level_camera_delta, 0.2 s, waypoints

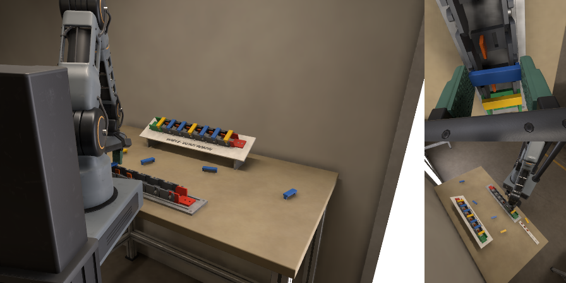R -341 428 984, -2 100 -6, -49 -6 -87, 55. Base. Camera 489, 1 33 95, 100 -3 0

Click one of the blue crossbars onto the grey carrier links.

R500504500505500497490 B500500500
